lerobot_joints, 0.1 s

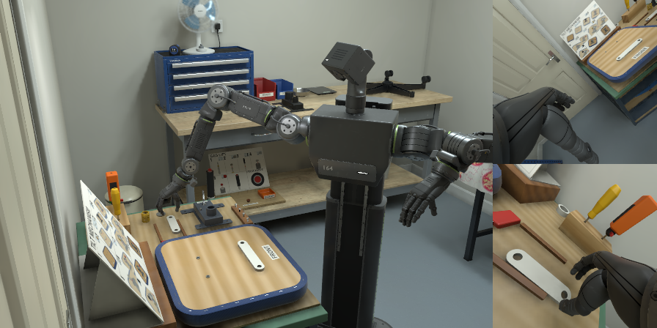R joints 27 113 -97 97 144 13 -14, 196 -673 55, 0 0 -100, 69 -72 0, 44, tips 12 11 105, 20 68 105, 5 67 106, -9 34 55, -18 33 50. L joints 124 79 -107 123 104 -63 0, 430 250 330, 0 0 -100, -71 70 0, 81, tips 13 10 103, 18 -89 104, 3 -90 105, -11 -90 102, -24 -88 86. Torso joints 729. Base. Camera 1565 278 890, -85 -38 -36, -40 91 -1
{"right_j1.pos": 27.2, "right_j2.pos": 112.6, "right_j3.pos": -96.8, "right_j4.pos": 96.9, "right_j5.pos": 143.6, "right_j6.pos": 12.5, "right_j7.pos": -13.8, "right_grip.pos": 55, "right_thumb_x.pos": 12.2, "right_thumb_y.pos": 10.9, "right_thumb_z.pos": 104.6, "right_index_x.pos": 20.3, "right_index_y.pos": 67.7, "right_index_z.pos": 105.3, "right_middle_x.pos": 5.4, "right_middle_y.pos": 67.3, "right_middle_z.pos": 105.6, "right_ring_x.pos": -8.5, "right_ring_y.pos": 33.9, "right_ring_z.pos": 55.3, "right_little_x.pos": -18.1, "right_little_y.pos": 33.0, "right_little_z.pos": 50.1, "left_j1.pos": 124.1, "left_j2.pos": 79.1, "left_j3.pos": -107.4, "left_j4.pos": 123.1, "left_j5.pos": 104.4, "left_j6.pos": -63.3, "left_j7.pos": -0.4, "left_grip.pos": 100, "left_thumb_x.pos": 12.6, "left_thumb_y.pos": 10.3, "left_thumb_z.pos": 103.3, "left_index_x.pos": 17.7, "left_index_y.pos": -89.1, "left_index_z.pos": 104.2, "left_middle_x.pos": 3.3, "left_middle_y.pos": -89.6, "left_middle_z.pos": 105.2, "left_ring_x.pos": -10.5, "left_ring_y.pos": -90.1, "left_ring_z.pos": 102.1, "left_little_x.pos": -23.6, "left_little_y.pos": -87.9, "left_little_z.pos": 85.7, "t1.pos": 728.7, "forward.pos": 0.0, "left.pos": 0.0, "turn_left.pos": 0.0}

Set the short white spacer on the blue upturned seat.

{"right_j1.pos": 27.2, "right_j2.pos": 112.3, "right_j3.pos": -97.0, "right_j4.pos": 96.7, "right_j5.pos": 143.4, "right_j6.pos": 12.7, "right_j7.pos": -13.8, "right_grip.pos": 55, "right_thumb_x.pos": 12.2, "right_thumb_y.pos": 10.6, "right_thumb_z.pos": 104.6, "right_index_x.pos": 20.0, "right_index_y.pos": 68.0, "right_index_z.pos": 105.4, "right_middle_x.pos": 5.3, "right_middle_y.pos": 67.5, "right_middle_z.pos": 105.6, "right_ring_x.pos": -8.5, "right_ring_y.pos": 33.9, "right_ring_z.pos": 55.4, "right_little_x.pos": -18.2, "right_little_y.pos": 33.0, "right_little_z.pos": 50.4, "left_j1.pos": 124.1, "left_j2.pos": 79.1, "left_j3.pos": -107.4, "left_j4.pos": 123.1, "left_j5.pos": 104.4, "left_j6.pos": -63.3, "left_j7.pos": -0.4, "left_grip.pos": 100, "left_thumb_x.pos": 12.6, "left_thumb_y.pos": 10.3, "left_thumb_z.pos": 103.3, "left_index_x.pos": 17.7, "left_index_y.pos": -89.1, "left_index_z.pos": 104.2, "left_middle_x.pos": 3.3, "left_middle_y.pos": -89.6, "left_middle_z.pos": 105.2, "left_ring_x.pos": -10.5, "left_ring_y.pos": -90.1, "left_ring_z.pos": 102.1, "left_little_x.pos": -23.6, "left_little_y.pos": -87.9, "left_little_z.pos": 85.7, "t1.pos": 728.7, "forward.pos": 0.0, "left.pos": 0.0, "turn_left.pos": 0.0}
